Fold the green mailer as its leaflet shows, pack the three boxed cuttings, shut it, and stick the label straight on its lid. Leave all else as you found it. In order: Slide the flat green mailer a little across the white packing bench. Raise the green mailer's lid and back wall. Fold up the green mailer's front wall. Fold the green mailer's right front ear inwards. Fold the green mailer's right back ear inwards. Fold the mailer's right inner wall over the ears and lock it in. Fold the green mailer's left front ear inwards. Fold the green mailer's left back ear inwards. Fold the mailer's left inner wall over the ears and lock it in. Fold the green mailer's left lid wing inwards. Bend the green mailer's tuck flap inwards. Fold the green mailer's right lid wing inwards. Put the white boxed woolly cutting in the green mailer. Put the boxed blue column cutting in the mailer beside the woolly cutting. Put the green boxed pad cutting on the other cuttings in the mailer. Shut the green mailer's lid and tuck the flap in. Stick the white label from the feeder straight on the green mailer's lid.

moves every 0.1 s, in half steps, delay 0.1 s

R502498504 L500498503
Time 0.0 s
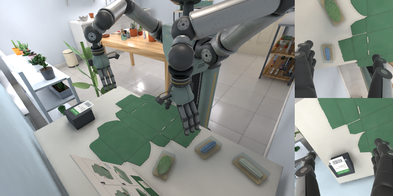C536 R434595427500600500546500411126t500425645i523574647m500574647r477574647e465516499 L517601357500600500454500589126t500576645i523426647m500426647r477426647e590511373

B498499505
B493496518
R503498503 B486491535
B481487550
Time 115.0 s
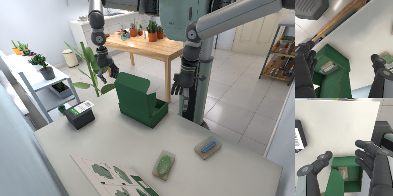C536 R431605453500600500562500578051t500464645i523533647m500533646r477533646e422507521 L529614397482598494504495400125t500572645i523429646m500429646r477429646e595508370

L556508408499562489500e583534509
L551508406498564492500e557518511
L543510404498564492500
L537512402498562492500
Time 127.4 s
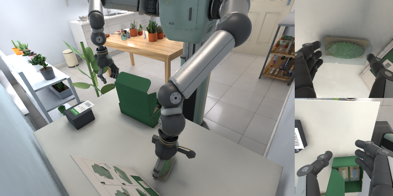C536 R431605453500600500562500578051t500464645i523533647m500533646r477533646e422507522 L500638333486599508452500412101t500563645i523444646m500444646r477443647e560533376

L504510503t500496502i500501501m500501501r500499501
Lt500492502i500505501m500504501r500501501
Lt500493502r500503501
Lt500492500i500508500m500508500r500507500
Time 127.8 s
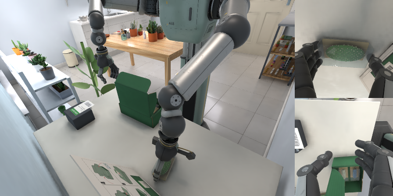C536 R431605453500600500562500578051t500464645i523533647m500533646r477533646e422507522 L500640333486599507452500412102t500562646i523443647m500443647r477442647e560534376

hold
Lt500492501
Lm500505500r500503500
Lt500490502i500505501
hold
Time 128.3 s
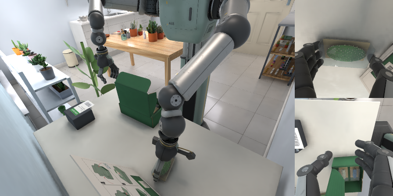C536 R431605453500600500562500578051t500464645i523533647m500533646r477533646e422507522 L500640333486599507452500412101t500564645i523445646m500445646r477444647e560534376

hold
hold
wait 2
L503498505
hold
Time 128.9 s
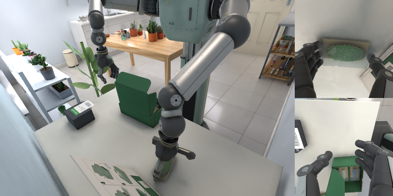C536 R431605453500600500562500578051t500464645i523533647m500533646r477533646e422507522 L500640333486599507452500412101t500563645i523444647m500444646r477444647e560534376

hold
L503496501
L503492501
L503474501
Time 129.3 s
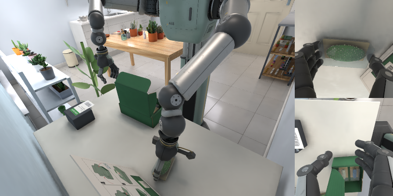C536 R431605453500600500562500578051t500464645i523533647m500533646r477533646e422507522 L500640333486599507452500412101t500563645i523444647m500444646r477443647e560534376

L505450504
L513424520
L525414539500498500500
L536422560500490500500
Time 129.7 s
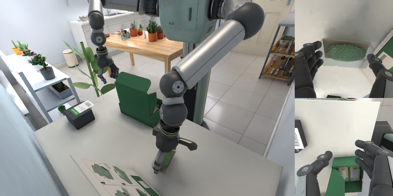C536 R431605453500600500562500578051t500464645i523533647m500533646r477533646e422507522 L502628336486599507453500412101t500563645i523444647m500444646r477443647e566527373

L541440580500482500500e584454484
L542454591500468500500
L539464597502456499500
L534472602502452499500
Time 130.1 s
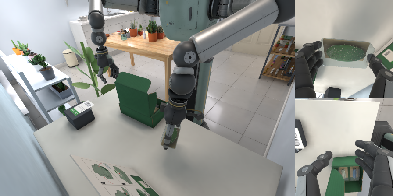C536 R431605453500600500562500578051t500464645i523533647m500533646r477533646e422507522 L510616354485599504471499404101t500563645i523444647m500444646r477443647e585516369

L531478603500452500500
L525484606500450500500
L519486607503450501500e498498501
L509490610503450501500e476494501
